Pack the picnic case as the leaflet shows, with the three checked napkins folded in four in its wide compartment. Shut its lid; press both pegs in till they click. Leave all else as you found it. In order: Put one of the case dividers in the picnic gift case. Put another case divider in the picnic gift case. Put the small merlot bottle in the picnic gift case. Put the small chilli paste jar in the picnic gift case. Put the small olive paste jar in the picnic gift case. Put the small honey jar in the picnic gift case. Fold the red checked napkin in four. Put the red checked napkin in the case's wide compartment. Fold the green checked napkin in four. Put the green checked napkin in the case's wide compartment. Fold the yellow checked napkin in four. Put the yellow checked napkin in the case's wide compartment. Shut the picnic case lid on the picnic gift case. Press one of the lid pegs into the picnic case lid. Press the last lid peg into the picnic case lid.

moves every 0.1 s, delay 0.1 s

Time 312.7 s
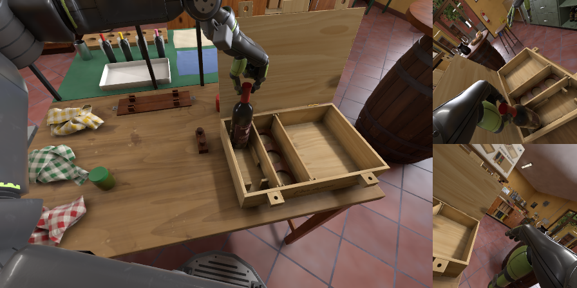C552 R624573309502590543505457590096t515488623i521606624m504606625r487607622l472604602e622580203 L517573351499600503402500479008t515469624i515436625m507455563r490457556l478459551e423524318 E510552

L500497493
L500498493501500500500
L500498493502500500500
L500498493502500501500t505468486
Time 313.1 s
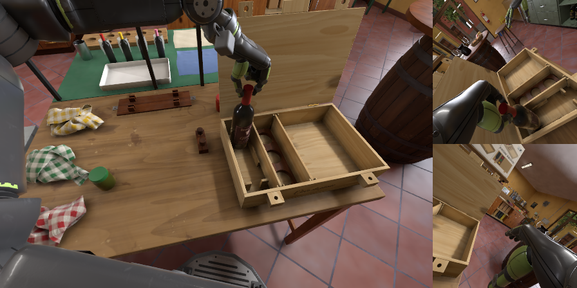C552 R624573309502590543505457590096t515488623i521606624m504606625r487607622l472604602e622580203 L517573349499600505402500479008t515469624i515436625m507455563r490457556l478459551e423522318 E510552

L500498493
L500498493501500500500
L500498493502500500500
L500498493
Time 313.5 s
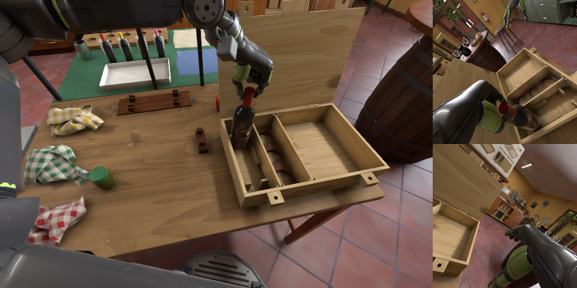C552 R624573309502590543505457590096t515488623i521606624m504606625r487607622l472604602e622580203 L518573346498600507402500479008t516469624i515436625m507455563r490457556l478459551e422521317 E510552

L500498493501500500500
L500498493502500500500
L500499493502500500500e501493497
L500499493
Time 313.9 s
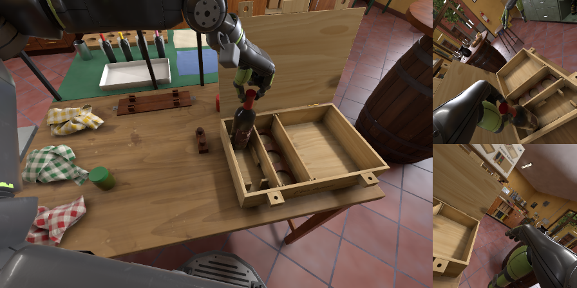C552 R624573309502590543505457590096t515488623i521606624m504606625r487607622l472604602e622580203 L518573344498600510402500479008t516469624i515436625m507455563r490457556l478459551e422519316 E510552

L500499493501500500500
L500499493502500500500
L500500493
L501500494501500501500
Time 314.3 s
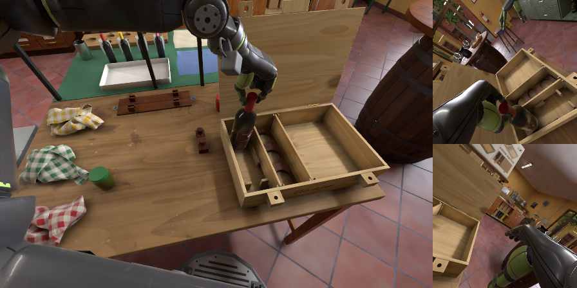C552 R624573309502590543505457590096t515488623i521606624m504606625r487607622l472604602e623580203 L519573341498599512402500479008t516469624i515436625m507455563r490457556l478459551e422517315 E510552

L500500494501500501500
L500500493502500500500
L500500493
L500500494501500500500
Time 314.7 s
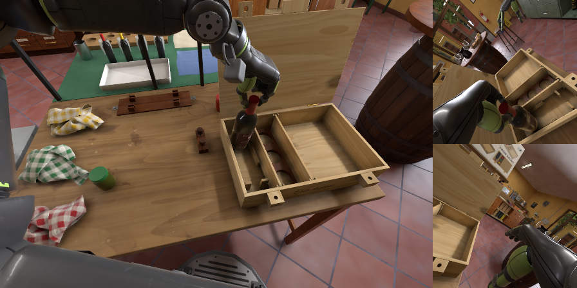C552 R624573309502590543505457590096t515488623i521606624m504606625r487607622l472604602e622580203 L520573339497599514402500479008t516469624i515436625m507455563r490457556l478459551e423516315 E510552

L500500494501500500500
L500500494501500500500
L500501493501500500500
L500501494
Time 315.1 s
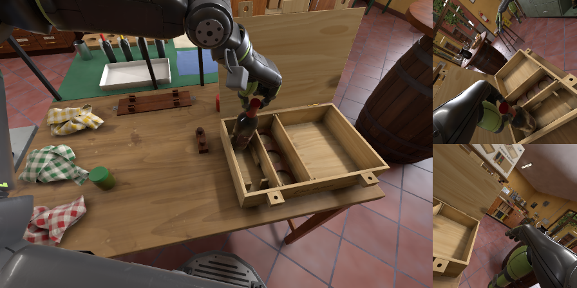C552 R624573309502590543505457590096t515488623i521606624m504606625r487607622l472604602e623580203 L520573337496599516402500479008t516469624i515436625m507455563r490457556l478459551e423514314 E510552

L500501494501500500500
L500501494
L500501494
L500501495
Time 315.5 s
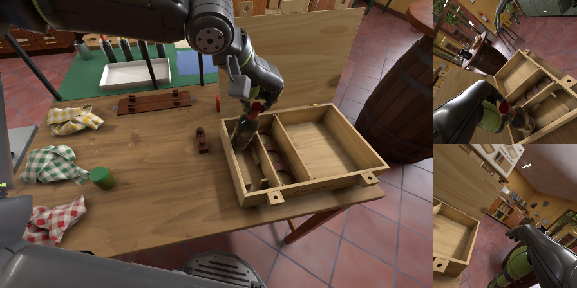C552 R624573309502590543505457590096t515488623i521606624m504606625r487607622l472604602e623580204 L521574334496598517402500479008t516469624i515436625m507455563r490457556l478459551e424513314 E510552

L500501494e503495498
L500502494
L500502494
L500502495
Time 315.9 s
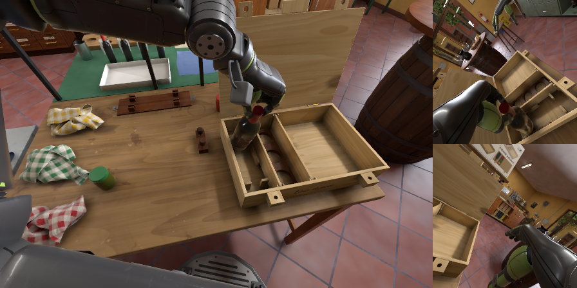C552 R624573309502590543505457590096t515488623i521606624m504606625r487607622l472604602e623580204 L521575332496598517402500479008t516469624i515436625m507455563r490457556l478459551e424512313 E510552

L500502495
L499502495
L499502495
L500502495
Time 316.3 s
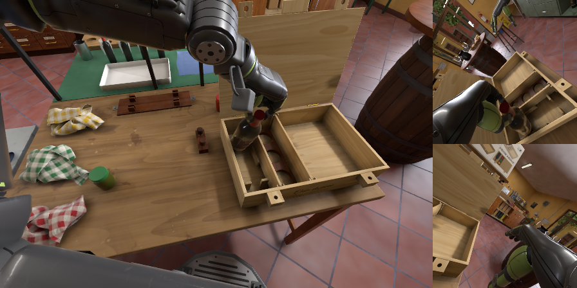C552 R624573309502590543505457590096t515488623i521606624m504606625r487607622l472604602e623580204 L522575330496598517402500479008t516469624i515436625m507455563r490457556l478459551e425511313 E510552

L500503495
L500503496
L500503496
L499503495
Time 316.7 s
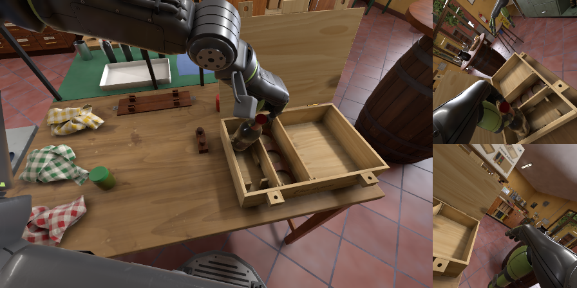C552 R624573309502590543505457590096t515488623i521606624m504606625r487607622l472604602e623580204 L522576327496598517402500479008t516469624i515436625m507455563r490457556l478459551e425510313 E510552

L499503495
L500503496t502468486
L500504496
L500504496
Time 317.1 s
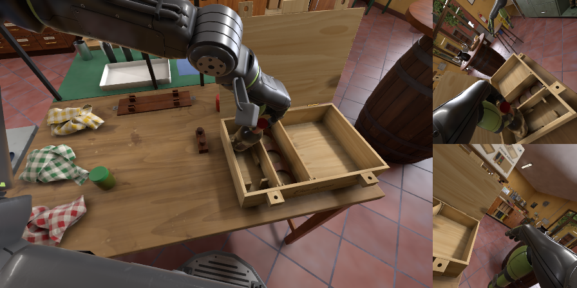C552 R624573309502590543505457590096t515488623i521606624m504606625r487607622l472604602e623580204 L523577325496598517402500479008t516469624i515436625m507455563r490457556l478459551e426510313 E510552

L500504496
L499504496
L499504496
L499504497
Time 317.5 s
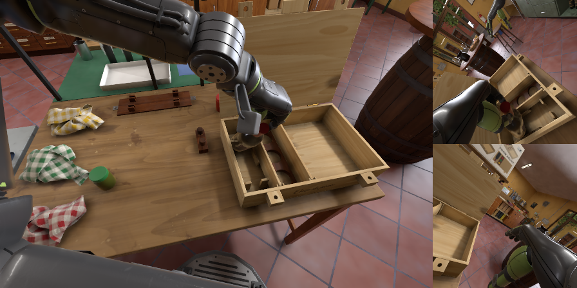C552 R624573309502590543505457590096t515488623i521606624m504606625r487607622l472604602e622580204 L523578323496598517402500479008t516469624i515436625m507455563r490457556l478459551e427510313 E510552

L500504497
L500505497
L499505496
L499505496
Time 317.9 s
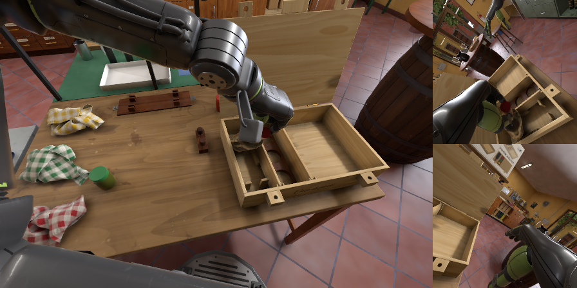C552 R624573309502590543505457590096t515488623i521606624m504606625r487607622l472604602e622580204 L524579321496598517402500479008t516469624i515436625m507455563r490457556l478459551e428509313 E510552

L499504498
L499503500e504497499
Le503497499
hold
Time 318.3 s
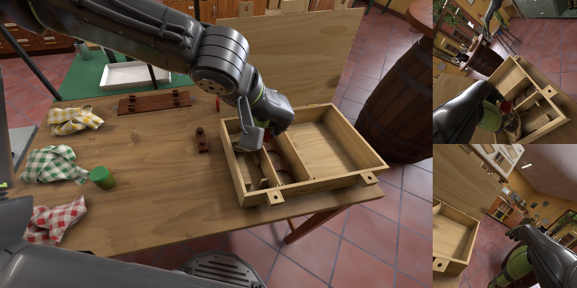C552 R624573309502590543505457590096t515488623i521606624m504606625r487607622l472604602e623580204 L524580319496598517402500479008t516469624i515436625m507455563r490457556l478459551e429509313 E510552

hold
L499502501
L499503499
L499504498
L499504497
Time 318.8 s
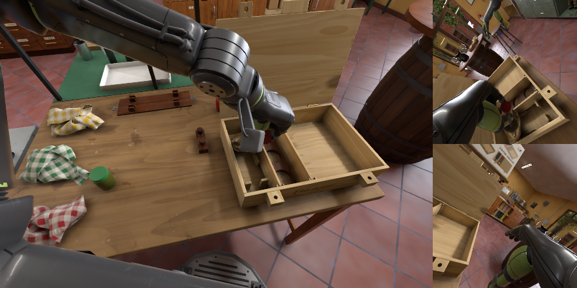C552 R624573309502590543505457590096t515488623i521606624m504606625r487607622l472604602e622580204 L524581318496598517402500479008t516469624i515436625m507455563r490457556l478459551e429508313 E510552

L500504497
L500504497
L500504498
L499504497
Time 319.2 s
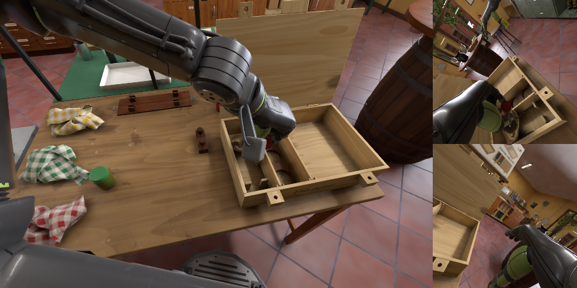C552 R624573309502590543505457590096t515488623i521606624m504606625r487607622l472604602e622580204 L524582316496598517402500479008t516469624i515436625m507455563r490457556l478459551e430508313 E510552

L499505497
L500505497
L500505498
L499504498
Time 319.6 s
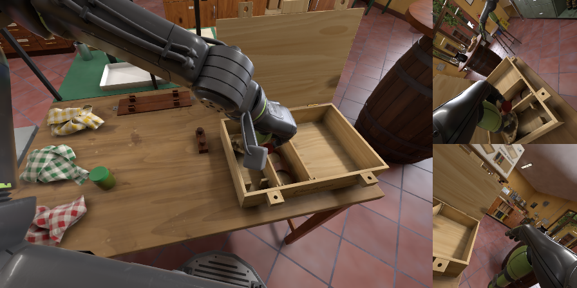C552 R624573309502590543505457590096t515488623i521606624m504606625r487607622l472604602e622580204 L525584314496598517402500479008t516469624i515436625m507455563r490457556l478459551e432508314 E510552

L499504498
L499505498
L499505498
L499505498
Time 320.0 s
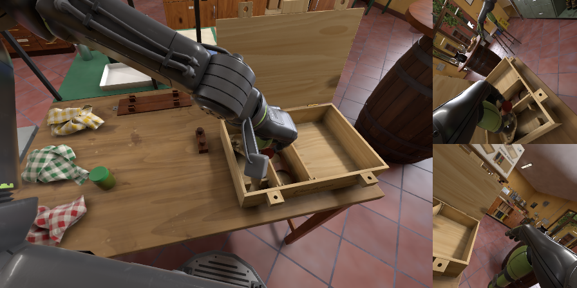C552 R624573309502590543505457590096t515488623i521606624m504606625r487607622l472604602e622580204 L525585312496598517402500480008t516469624i515436625m507455563r490457556l478459551e433509314 E510552

L500505499
L500505499
L499505499
L499505499
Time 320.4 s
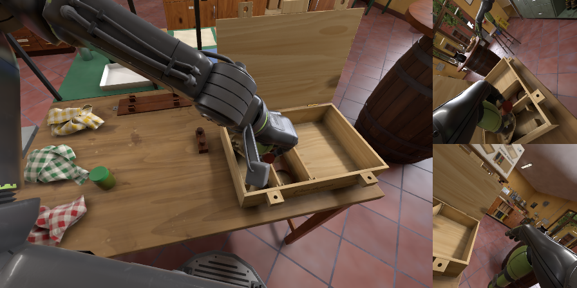C552 R624573309502590543505457590096t515488623i521606624m504606625r487607622l472604602e622580204 L525587311496599517402500480008t516469624i515436625m507455563r490457556l478459551e434510315 E510552

L500505499
L500505498
L499505499
L499505499
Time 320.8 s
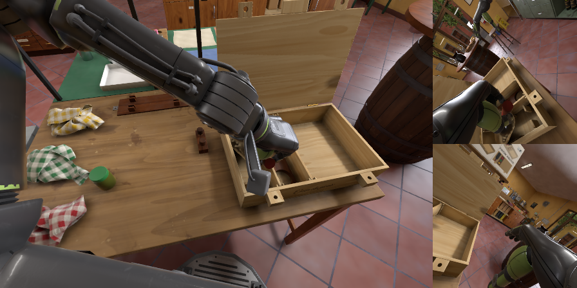C552 R624573309502590543505457590096t515488623i521606624m504606625r487607622l472604602e622580204 L526589309496598517402500480008t516469624i515436625m507455563r490457556l478459551e435510315 E510552

L499505499
L500505499
L500505499
L499506501
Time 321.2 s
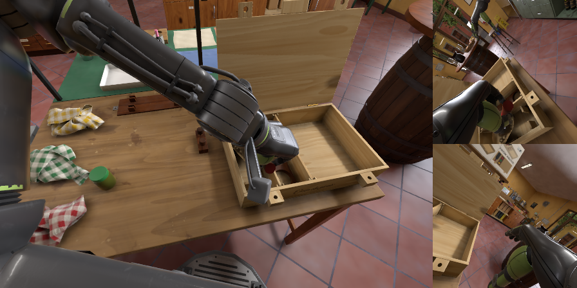C552 R624573309502590543505457590096t515488623i521606624m504606625r487607622l472604602e622580204 L526591307496599517402500480008t516469624i515436625m507455563r490457556l478459551e437511316 E510552

L499507502
L498507503
L498507503
L498507505
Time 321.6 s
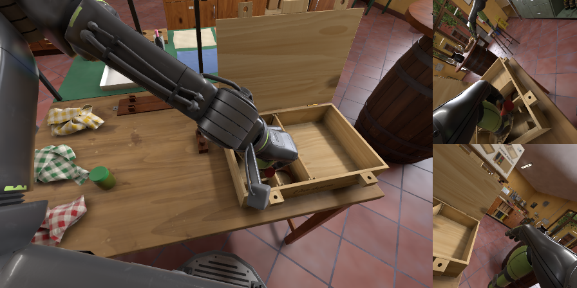C552 R623573309502590543505457590096t515488623i521606624m504606625r487607622l472604602e622580204 L526593306496599517402500480008t516469624i515437625m507455563r490457556l478459551e438513317 E510552

L498506505
L498506505e505502500
L498507505e504502501
L499506505e503505502
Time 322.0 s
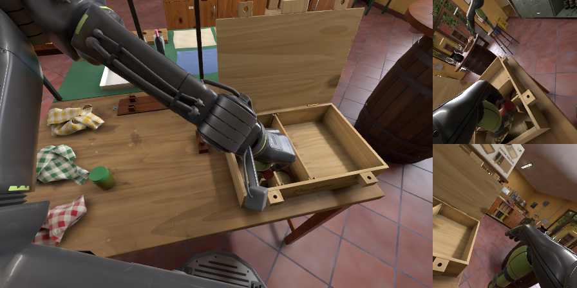C552 R623573309502590543505457590096t515488623i521606624m504606625r487607622l472604602e622580204 L526596307496599517402500480008t516469624i515437625m507455563r490457556l478459551e438514318 E510552

L499506505
L498506506
L498506506
L498507505
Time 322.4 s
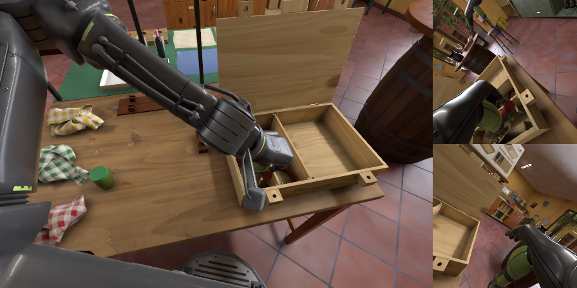C552 R623573309502590543505457590096t515488623i521606624m504606625r487607622l472604602e622580204 L526598307496599517402500480008t516469624i515437625m507455563r490457556l478459551e438516319 E510552

L498507505
L499506505
L499505504
L499505503
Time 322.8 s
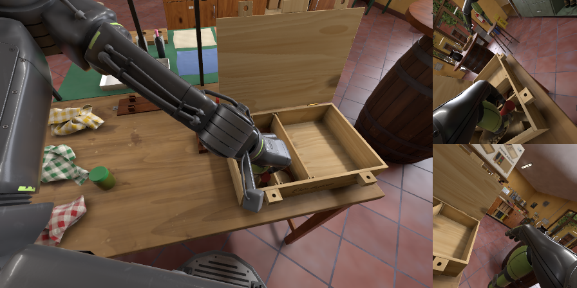C552 R623573309502590543505457590096t515488623i521606624m504606625r487607622l472604602e622580204 L526601308496599517402500480008t516469624i515437625m507455563r490457556l478459551e439518320 E510552

L499505503
L499505503
L499505503
L499505503
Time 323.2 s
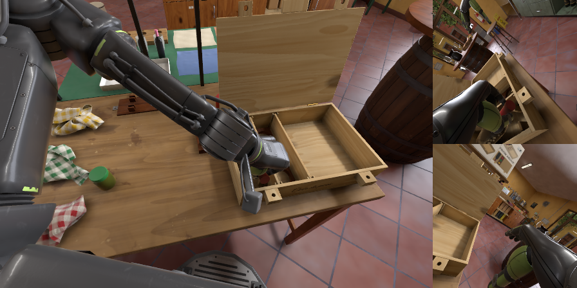C552 R624573309502590543505457590096t515488623i521606624m504606625r487607622l472604602e622580204 L526603308496599517402500480008t516469624i515437625m507455563r490457556l478459551e439521321 E510552

L498505503
L499505503
L499505503
L499505503
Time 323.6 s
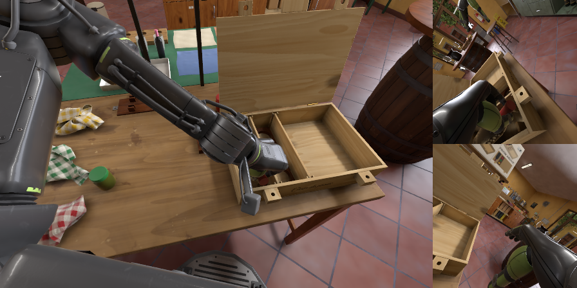C552 R624573309502590543505457590096t515488623i521606624m504606625r487607622l472604602e622580204 L526606309496599517402500480008t516469624i515437625m507455563r490457556l478459551e439523322 E510552

L499505502
L499505502
hold
hold
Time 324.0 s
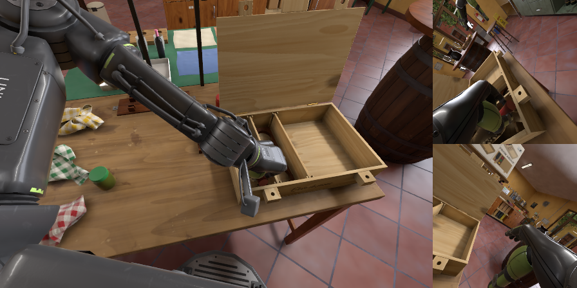C552 R624573309502590543505457590096t515488623i521606624m504606625r487607622l472604602e622580204 L526608309496598517402500480008t515469624i515436625m507455563r490457556l478459551e440525322 E510552

L499501501500500500500
hold
hold
L498499502
L498499503
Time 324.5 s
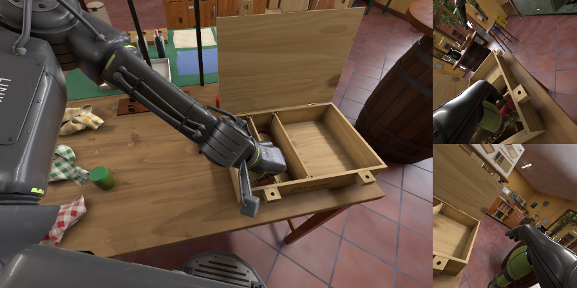C552 R624573309502590543505457590096t515488623i521606624m504606625r487607622l472604602e622580204 L526608309496598517402500480008t515469624i515436625m507455563r490457556l478459551e440526322 E510552

L498499503
L497500504
L497500504
L497500504
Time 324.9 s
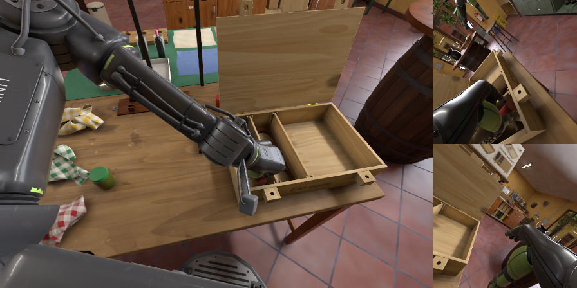C552 R624573309502590543505457590096t515488623i521606624m504606625r487607622l472604602e622580204 L525608310496598517402500480008t516469624i515436625m507455563r490457556l478459551e439526323 E510552

L498500504
L498501504
L497501503
L497501503
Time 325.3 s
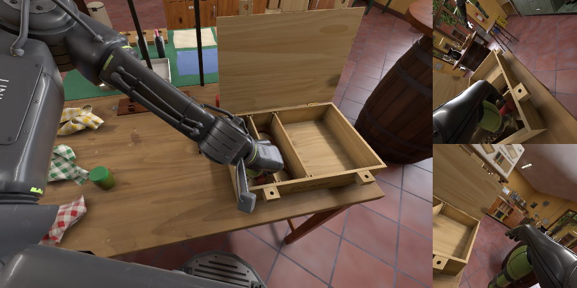C552 R624573309502590543505457590096t515488623i521606624m504606625r487607622l472604602e622580204 L525609311496598517402500480008t516469624i515436625m507455563r490457556l478459551e438526323 E510552

hold
hold
hold
L499500501
L499501500
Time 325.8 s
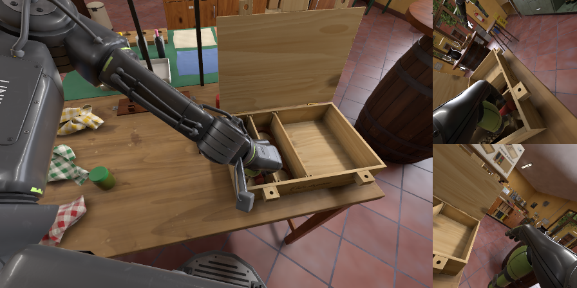C552 R624573309502590543505457590096t515488623i521606624m504606625r487607622l472604602e622580204 L524609311496598517402500480008t515469624i515437625m507455563r490457556l478459551e438527323 E510552

L498502500e503499500
L498502500
L498502500
L499502500
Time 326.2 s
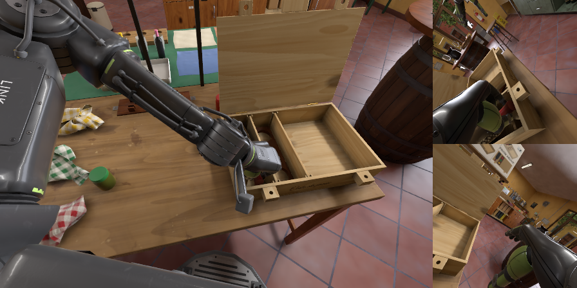C552 R624573309502590543505457590096t515488623i521606624m504606625r487607622l472604602e622580204 L524611311496598517402500480008t515469624i515437625m507455563r490457556l478459551e438527323 E510552

L499502501
L499502501
L498502501
L499502501
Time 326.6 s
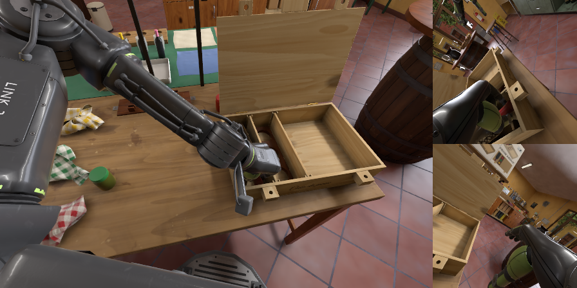C552 R624573309502590543505457590096t515488623i521606624m504606625r487607622l472604602e622580204 L524612311496598517402500480008t515469624i515437625m507455563r490457556l478459551e438529323 E510552

L499502501
L499502501
L498502501
L498502501
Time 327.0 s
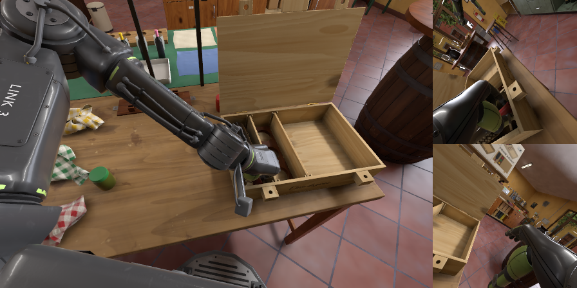C552 R624573309502590543505457590096t515488623i521606624m504606625r487607622l472604602e622580204 L524614311496598517402500480008t515469624i515437625m507455563r490457556l478459551e439530324 E510552

L499502501
L499502501
L499502501
L498502501
